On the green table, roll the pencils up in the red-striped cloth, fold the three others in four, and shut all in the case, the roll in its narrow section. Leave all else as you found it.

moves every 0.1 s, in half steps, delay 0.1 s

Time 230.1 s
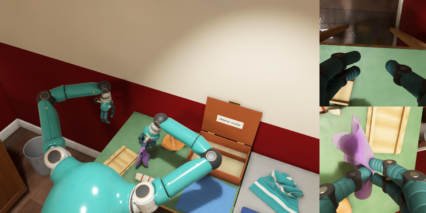C542 R480790506464592517417461540000t500489645i512503646m488503647e555747445 L423795558500600500543500590033t500526646i512476647m488475647e353735532

R565500470492500484500
R570500465490500481500e512488460
R572498466490500481500e510486457
R574498466492500480500
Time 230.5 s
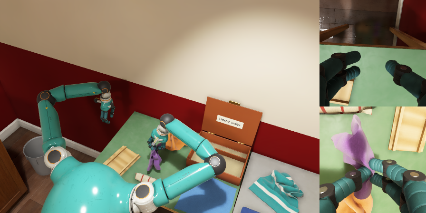C542 R495790498476597511413474542000t500489645i512503646m488503647e558745436 L423795558500600500543500590033t500526646i512476647m488475647e353736532

R574500466492500480500
R574500466490498481500
R572500466490500481500
R567500469490500481500
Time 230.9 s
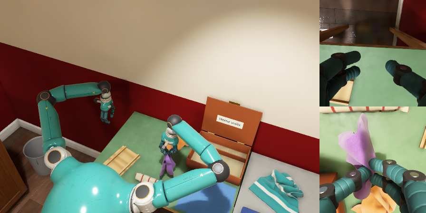C542 R512790491490599505410489543000t500488645i512503646m488502647e560745427 L423795558500600500543500590033t500526646i512476647m488475647e353736532

R560500471492500484500
R546500478495500488500
R530500487496500491500
R514500493
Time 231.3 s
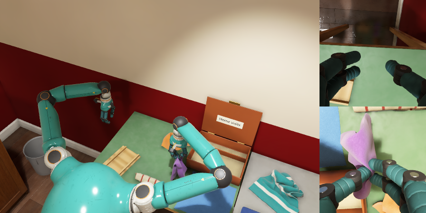C542 R522790485499600500410499543000t500488645i512503646m488502647e561746422 L423795558500600500543500590033t500526646i512476647m488475647e353736532

R502502500499500498500
R490510506497500493500
R479522509493500486500e493492539
R466536515491500479500
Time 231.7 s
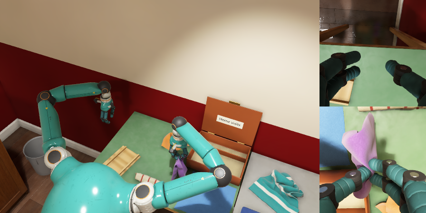C542 R521792486505600498410505543000t500488645i512503646m488502646e560745427 L423795558500600500543500590033t500526646i512476647m488475647e353736532

R456544520489500475500
R449548525489500477500
R445546524491500479500
R445546526492500482500
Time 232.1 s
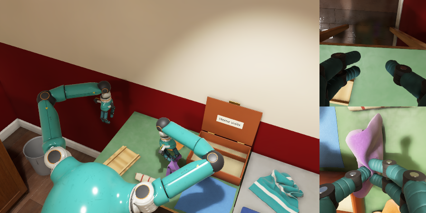C542 R511802491522597489413525542000t500488645i512503646m488502646e553746447 L423795558500600500543500590033t500526646i512476647m488475647e353736532

R445546526492500482500
R445546526492500484500e443506585
R445544526493500488500e437492574
R445542524496500491500e437498565
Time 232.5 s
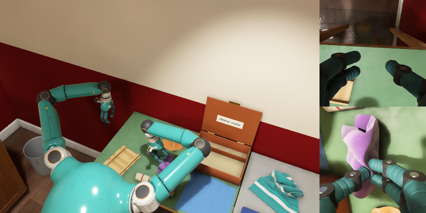C542 R499812497534593483416538540000t500488645i512502646m488502646e541747466 L423795558500600500543500590033t500526646i512476647m488475647e353736532

R447542524496500491500e443514560
R449538525e447516551
R454532522e456516539
R466522515e471518526
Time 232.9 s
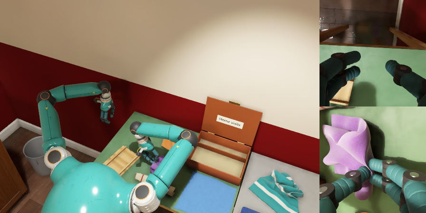C542 R488820502538591481418542539000t500488645i512502646m488502646e529750477 L423795558500600500543500590033t500526646i512476647m488475647e353736532

R477516509e484512515
R488508505
hold
hold
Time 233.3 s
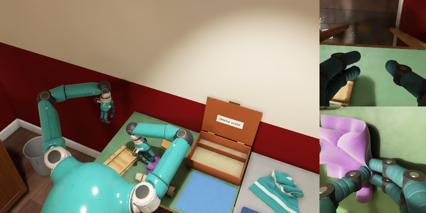C542 R485822503538591482418542539000t500488645i512502646m488502646e527752480 L423795558500600500543500590033t500526646i512476647m488475647e353735532

hold
hold
R498498501t500516492m500487494
R495494503t500510495i500496497m500495496
R491490504503500505500t500497499i500510500m500510500
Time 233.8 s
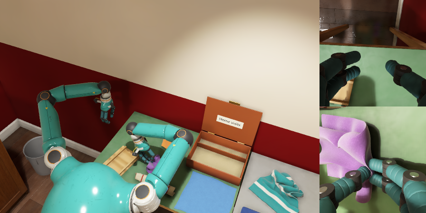C542 R484822504538591482418542539000t500488645i512503646m488502646e526752480 L423795558500600500543500590033t500526646i512476647m488475647e353735532

R490488506504498509500t500489500i500519501m500518500
R493484504507500512500t500486501i500520501m500521501
R493482503507500514500i500514501m500515501
R496480501508500516500t500495500m500507500
